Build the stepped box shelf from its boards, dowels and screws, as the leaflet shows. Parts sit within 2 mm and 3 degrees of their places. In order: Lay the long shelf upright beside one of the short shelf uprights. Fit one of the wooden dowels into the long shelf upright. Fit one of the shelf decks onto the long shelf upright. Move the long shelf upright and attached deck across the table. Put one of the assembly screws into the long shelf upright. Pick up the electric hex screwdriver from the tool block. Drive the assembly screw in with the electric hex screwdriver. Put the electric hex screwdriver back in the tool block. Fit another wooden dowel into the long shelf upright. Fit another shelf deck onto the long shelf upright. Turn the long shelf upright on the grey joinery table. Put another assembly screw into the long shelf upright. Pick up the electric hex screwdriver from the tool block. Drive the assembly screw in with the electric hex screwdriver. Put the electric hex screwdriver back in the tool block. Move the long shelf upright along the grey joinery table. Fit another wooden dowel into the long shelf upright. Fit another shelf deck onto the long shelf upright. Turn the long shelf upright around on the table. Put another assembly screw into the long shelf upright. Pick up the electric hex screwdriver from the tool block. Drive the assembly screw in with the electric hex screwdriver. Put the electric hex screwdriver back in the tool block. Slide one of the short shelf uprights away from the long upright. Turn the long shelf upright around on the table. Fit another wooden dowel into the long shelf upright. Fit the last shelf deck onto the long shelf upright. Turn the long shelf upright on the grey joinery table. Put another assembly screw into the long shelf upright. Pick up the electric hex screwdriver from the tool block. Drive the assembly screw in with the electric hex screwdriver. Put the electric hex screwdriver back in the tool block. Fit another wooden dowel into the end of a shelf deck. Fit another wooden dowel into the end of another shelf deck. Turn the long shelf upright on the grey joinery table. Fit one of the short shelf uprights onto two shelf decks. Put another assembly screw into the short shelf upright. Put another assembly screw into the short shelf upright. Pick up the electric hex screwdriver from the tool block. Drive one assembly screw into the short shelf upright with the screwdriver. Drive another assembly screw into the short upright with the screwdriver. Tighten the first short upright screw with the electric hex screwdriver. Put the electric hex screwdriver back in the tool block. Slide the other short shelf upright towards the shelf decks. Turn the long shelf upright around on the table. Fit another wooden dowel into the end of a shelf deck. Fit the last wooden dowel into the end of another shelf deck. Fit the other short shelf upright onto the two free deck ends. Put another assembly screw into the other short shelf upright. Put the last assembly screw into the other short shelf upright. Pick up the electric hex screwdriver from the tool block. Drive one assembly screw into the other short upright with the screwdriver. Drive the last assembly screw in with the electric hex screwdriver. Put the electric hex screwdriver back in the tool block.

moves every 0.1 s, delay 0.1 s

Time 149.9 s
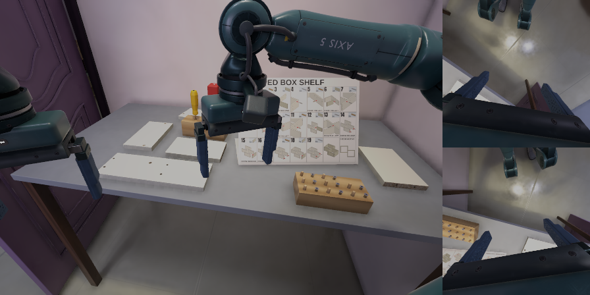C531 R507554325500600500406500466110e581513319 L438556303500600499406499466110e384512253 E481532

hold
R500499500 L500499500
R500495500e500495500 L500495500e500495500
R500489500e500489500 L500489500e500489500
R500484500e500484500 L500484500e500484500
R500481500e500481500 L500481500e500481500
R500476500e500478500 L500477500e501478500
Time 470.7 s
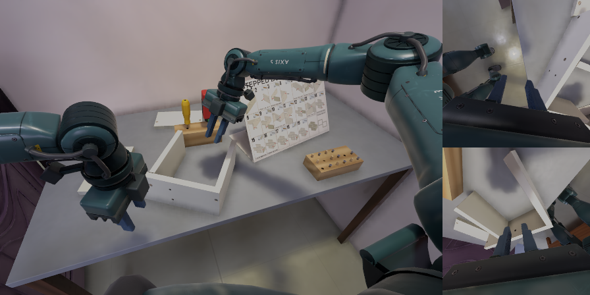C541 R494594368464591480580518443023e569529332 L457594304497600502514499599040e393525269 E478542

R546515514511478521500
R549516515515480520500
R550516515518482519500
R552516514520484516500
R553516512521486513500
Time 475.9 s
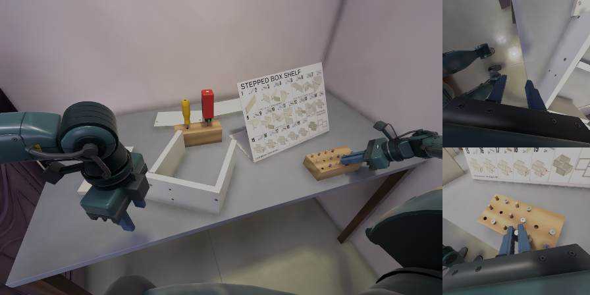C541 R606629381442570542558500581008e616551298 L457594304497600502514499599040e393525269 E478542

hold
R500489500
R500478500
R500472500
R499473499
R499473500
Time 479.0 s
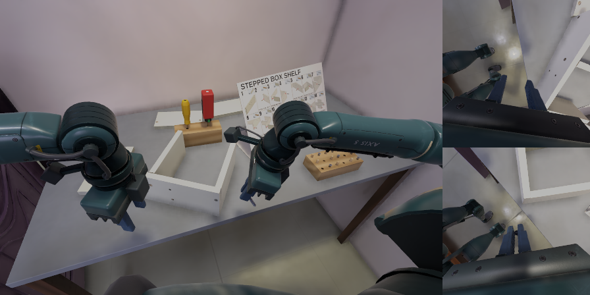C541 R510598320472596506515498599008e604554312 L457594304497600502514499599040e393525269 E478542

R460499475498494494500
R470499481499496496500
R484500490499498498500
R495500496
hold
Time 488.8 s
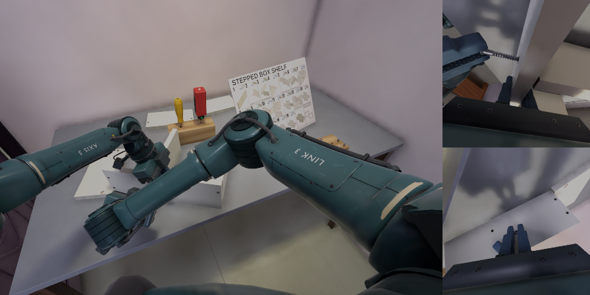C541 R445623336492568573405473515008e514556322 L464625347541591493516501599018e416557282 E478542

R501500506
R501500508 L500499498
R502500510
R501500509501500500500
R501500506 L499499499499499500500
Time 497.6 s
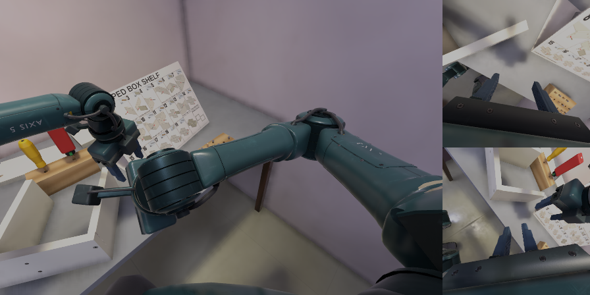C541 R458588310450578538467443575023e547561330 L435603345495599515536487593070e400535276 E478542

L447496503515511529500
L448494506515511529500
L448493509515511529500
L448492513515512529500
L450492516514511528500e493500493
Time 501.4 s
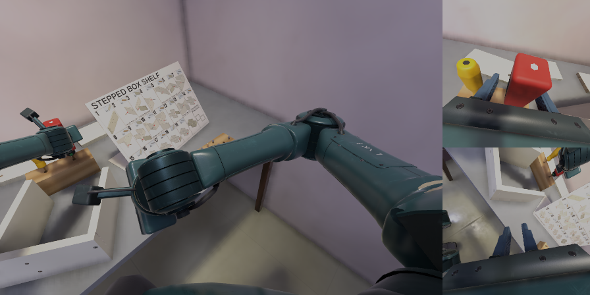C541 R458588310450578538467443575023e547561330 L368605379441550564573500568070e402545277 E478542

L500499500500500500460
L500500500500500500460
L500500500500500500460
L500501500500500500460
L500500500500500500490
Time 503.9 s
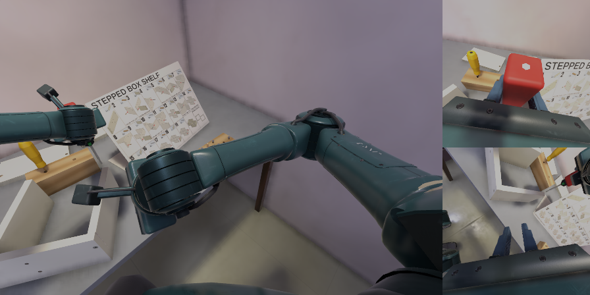C541 R458588310450578538467443575023e547561330 L401586369443550565575500566042e399525274 E478542

L546504493500501500500e518501512
L533503495500501500500e514501509
L518501498e508501505
Le503501502
hold
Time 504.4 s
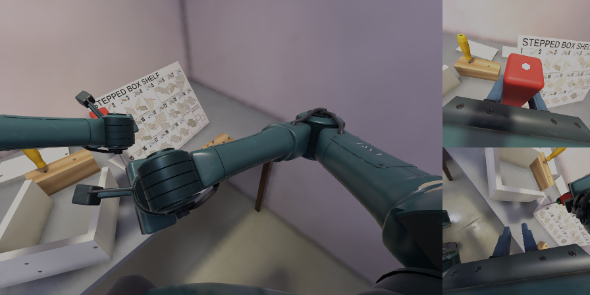C541 R458588310450578538467443575023e547561330 L418587367444550566576500564042e407525279 E478542

hold
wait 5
L498490491500500497500
L495479482500500495500
L492469475500501492500
L492464471500502488500e468474466
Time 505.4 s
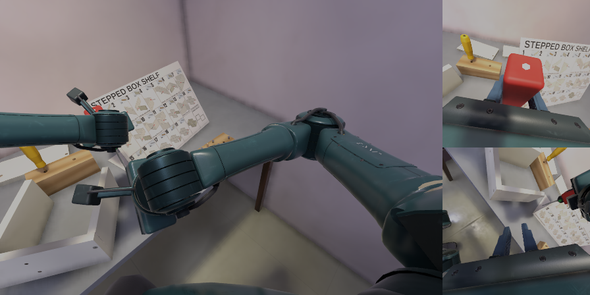C541 R458588310450578538467443575023e547561330 L418583363446552567576497564042e403522276 E478542

L492461471501504483500e463476457
L493461476502505479500e463484453
L497469489505507476500e468497458
L502476502509508474500e474508467
L506476506513509476500e478513472
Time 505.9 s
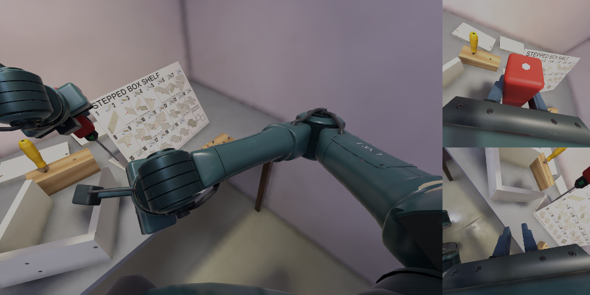C541 R458588310450578538467443575023e547561331 L414565352471563572576469557042e385513255 E478542

L508473503515509480500e481513473
L508472496513507486500
L505476491510504492500
L503485494
L501495498
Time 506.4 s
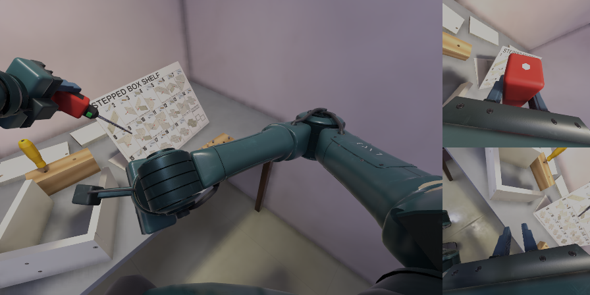C541 R458588310450578538467443575023e547561330 L418553352500551586567436538042e376519241 E478542

L501499500500500499500
hold
hold
B500499504
B500498511
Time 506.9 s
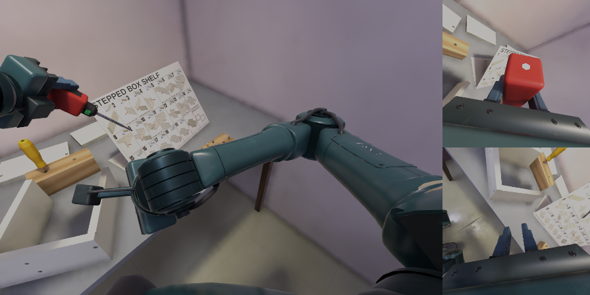C541 R458588310450578538467443575023e547561330 L418551351501548588566434536042e376519241 E478542

B500496520
B500494527
B500492535
B500490542
B501488549
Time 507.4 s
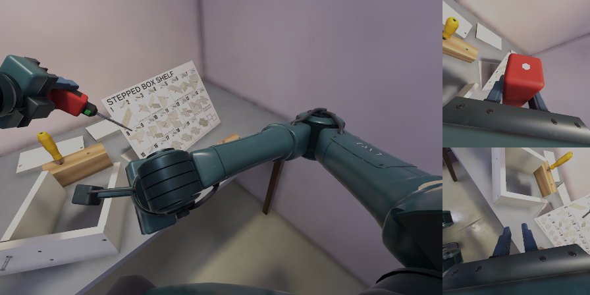C541 R458588310450578538467443575023e546561331 L418551351501548588566434536042e376519239 E478542

B501487555
L500499500 B501486560
B501485566
B501484571
B501483575
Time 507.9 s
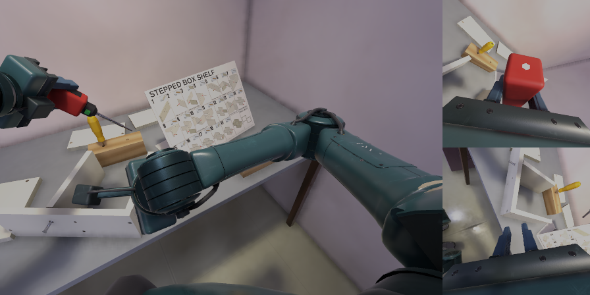C541 R458588310450578538467443575023e547561330 L418551351501548588566434536042e376519240 E478542

B501482578
B501481580
B501481582
B502481583
B502481583
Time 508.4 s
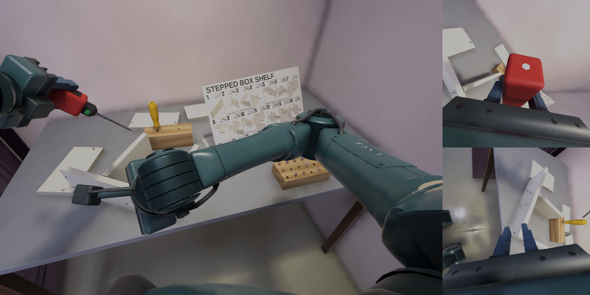C541 R458588310450578538467443575023e547561330 L418551351501548588566434536042e376519240 E478542

B501481583
B501481581
B501482579
B502482576
B501483573
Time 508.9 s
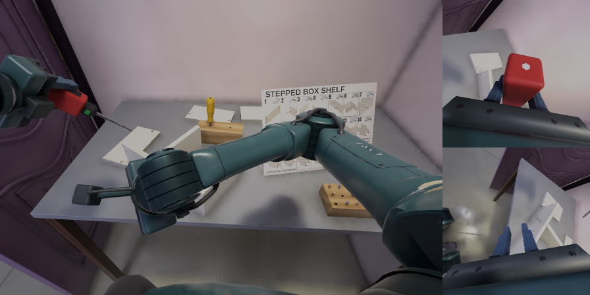C541 R458588310450578538467443575023e547561330 L418551351501548588566434536042e376519240 E478542

B501484569
B501486564
B501487558
B501488551
B500489545
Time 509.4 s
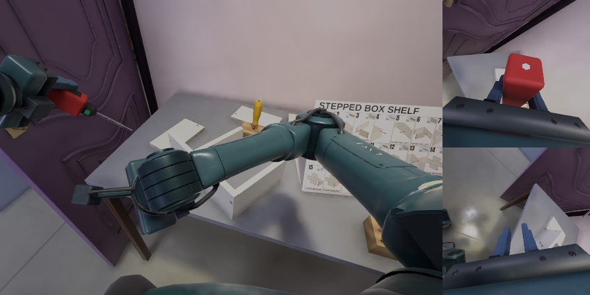C541 R458588310450578538467443575023e545561332 L418551351501548588566434536042e376519238 E478542

B500491538
B500493531
B500495523
B500497516
hold
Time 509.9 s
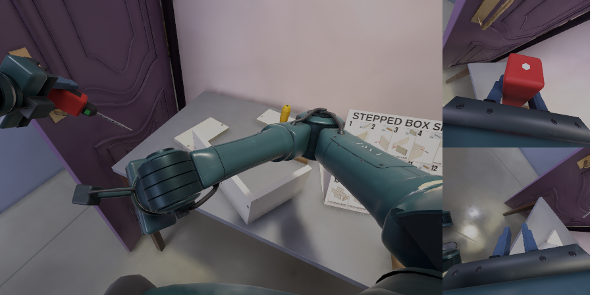C541 R458588310450578538467443575023e546561331 L418551351501548588566434536042e376519240 E478542

hold
hold
hold
hold
L505510499495495494500
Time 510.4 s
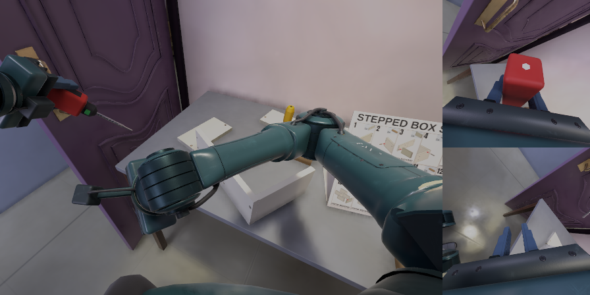C541 R458588310450578538467443575023e547561330 L418551351501548588566434536042e376519241 E478542

L511523499490491488500
L517534500485487483500
R502500502500501500517 L519541499482485480500e512505526
R509501512497505499500 L521545498480485478500e513507526
R518503525494510497500 L522546497480485478500e513511525
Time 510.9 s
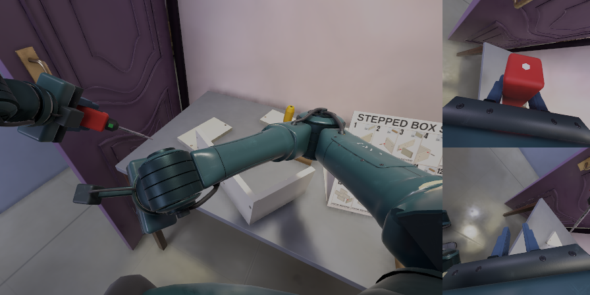C541 R459588311451578538468443576031e547561330 L425567351500568573536431563042e380521249 E478542

R524506538491515495500 L523547497480485478500e513517525
R527508548489519494500 L523548498480485478500e512521522
R524510553488521493500 L523549498480485478500e513524521
R520512554487522493500 L524549497480485478500
R516513554487523493500 L524549497480484478500
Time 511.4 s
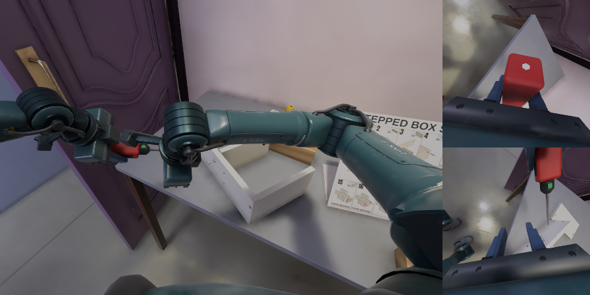C541 R471592334472590534490462592040e558559331 L438594349516588545489456589042e386531262 E478542

R514515553487523493500 L523550498480484478500
R514516552487522493500 L524551498481485479500
R516516552488522493500 L523549498482486480500
R519517550489521493500 L519540499485488483500
R520517547490519494500 L513529499489491487500
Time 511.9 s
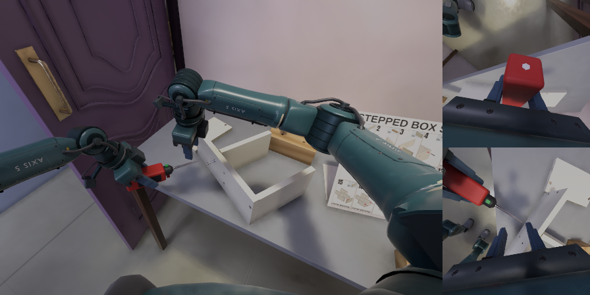C541 R479600363496598517527485595040e554558331 L451621348542588521454501589042e396551271 E478542

R519513537492515496500 L507515499495495493500
R515508526495510497500
R509504514498505498500 L500498500500500500500
hold
hold
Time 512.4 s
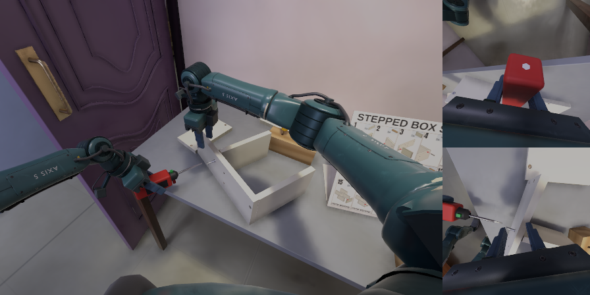C541 R486606378504600505545494589040e546556332 L453627348549585518449512585042e400558272 E478542

hold
hold
hold
hold
L500499500
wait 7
L503497497
L505495494
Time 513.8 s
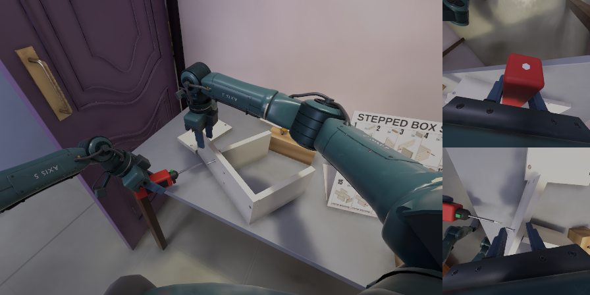C541 R486606378504600505545493589040e546556332 L453627348549585518449511585042e400558272 E478542

L504496495
hold
hold
hold
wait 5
R504506498504506505500 L499500499
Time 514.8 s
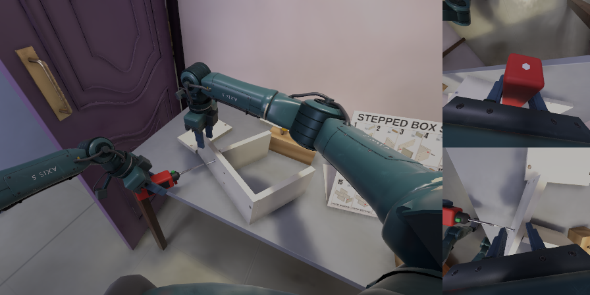C541 R486606378504600505545493589040e546556332 L455626347549585518449511585042e399557271 E478542

R508510495508513511500 L498501498
R512506489512518515500 L499501498
R514496483514521518500
R518488481515522520500
R520484482514521520500
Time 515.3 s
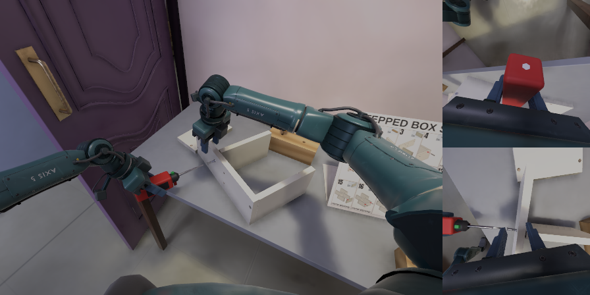C541 R491607373487597523567491573040e566563329 L455627346549585518449511585042e398558271 E478542

R518486486511518516500
R514491492508513511500
R508496497504507506500
hold
hold
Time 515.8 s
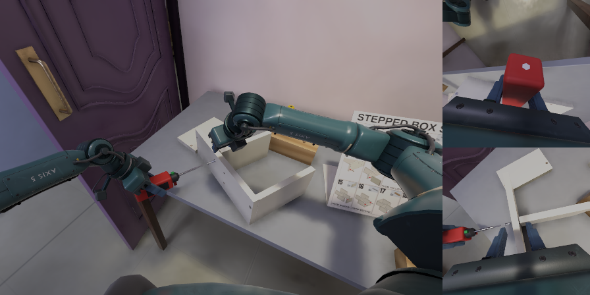C541 R499602368474585545586500551040e586565321 L455627346549585518449511585042e398558271 E478542

hold
hold
hold
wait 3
R498513499
R496526497501499500500
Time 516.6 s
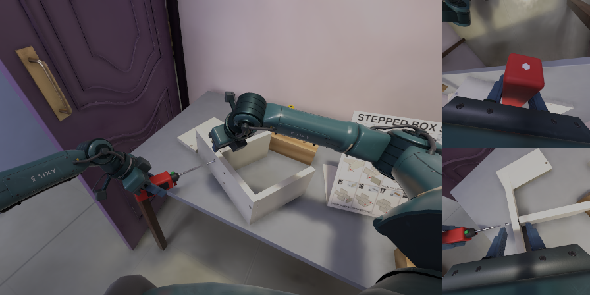C541 R500602368473585545587500550040e586565321 L455627346549585518449511585042e398558271 E478542

R497535497
R499536499
R500534499
R501528499
R501516499
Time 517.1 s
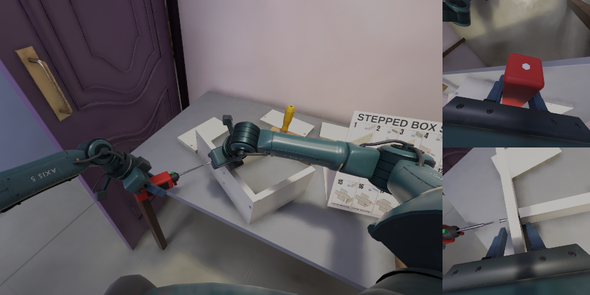C541 R498619367473585546586500551040e585572318 L455627346549585518449511585042e398558271 E478542

R500505500
hold
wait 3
R500499500
R500498500
hold
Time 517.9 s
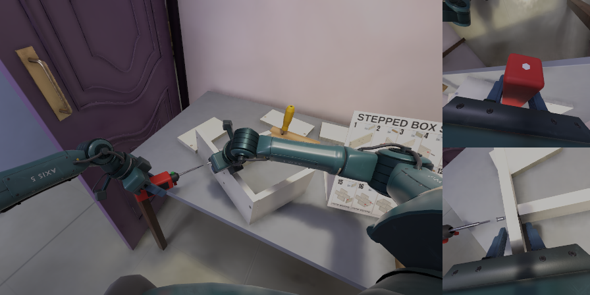C541 R499623367473585546586500551040e585573317 L455627346549585518449511585042e398558271 E478542

hold
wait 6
R500500500500500500460 L502499500
L503500501
hold
hold
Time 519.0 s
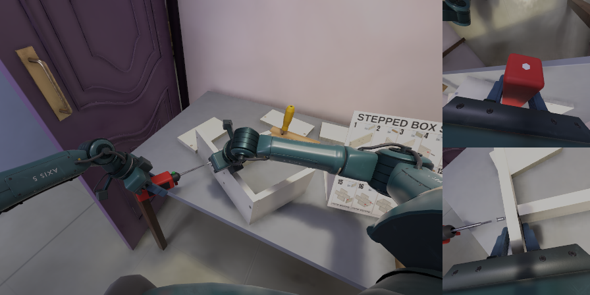C541 R499622367473585546586500551029e585573317 L455627346549585518449511585042e399558271 E478542

L500499500
hold
hold
hold
hold
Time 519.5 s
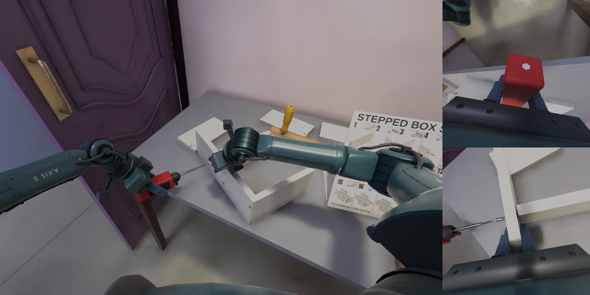C541 R499622367473585546586500551018e585573317 L455627346549586518449511585042e399558271 E478542

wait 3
L502499501
L505499503
L505499503
L503499502
hold
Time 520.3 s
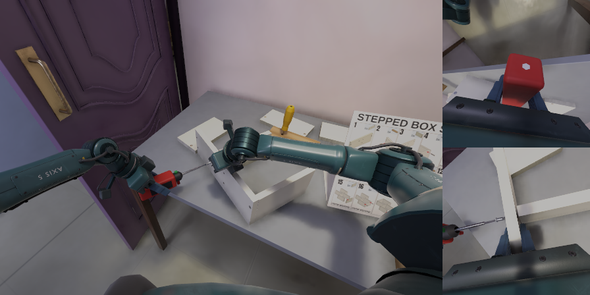C541 R499622367473585546586500551018e585573317 L457627347549586518449511585042e400558272 E478542

L502499501
L502499501
L502499501
L503499501
L503498501
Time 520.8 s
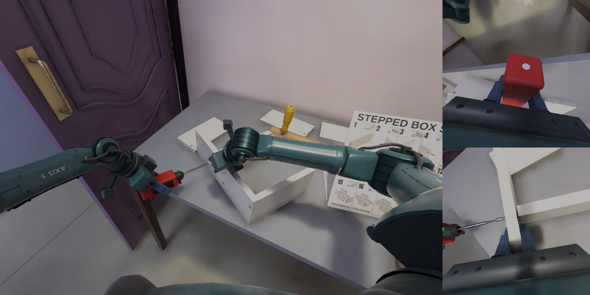C541 R499622367473585546586500551018e585573317 L458627348549586518449511585042e401558273 E478542

R498500499 L504498502
R497500499500499500500
R496500498 L504499501
R495500497500498501500 L505499502
R495500497499497501500
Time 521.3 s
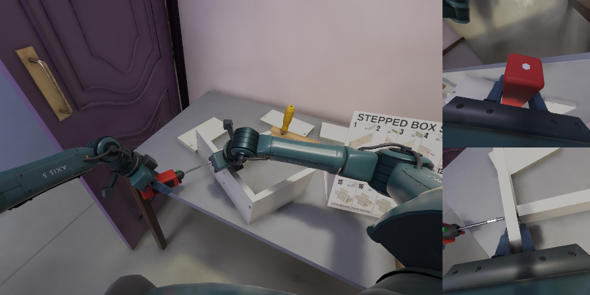C541 R499622367473585546587500550018e585573317 L458627348548586518449511585042e402558273 E478542

R494500496
L505498502
hold
R494500496
hold
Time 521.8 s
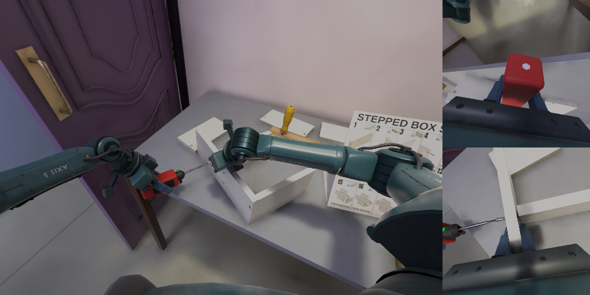C541 R499622367473585546586500550018e585573317 L458627348549586517449512585042e402558274 E478542

hold
hold
hold
hold
L505499502
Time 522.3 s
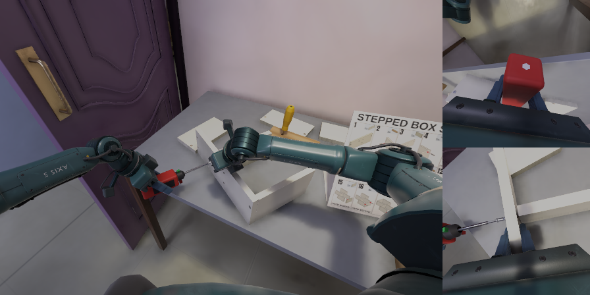C541 R499622367473585546586500550018e585573317 L458627348549586517449512585042e402558274 E478542

L505499503
hold
L506498503
hold
hold
